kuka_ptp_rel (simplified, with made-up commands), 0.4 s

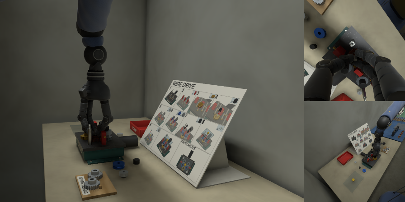R joints 120 38 -119 134 -68 10 52, 550 -166 90, 0 0 -100, -64 77 0, 0, tips 0 -11 175, 15 10 178, -15 9 177. Torso joints 605. Camera 341 -1029 323, 44 89 -14, 90 -44 3

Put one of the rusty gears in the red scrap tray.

PTP_REL {A1 1.11, A2 0.28, A3 0.85, A4 0.39, A5 -0.61, A6 1.44, A7 0.32}
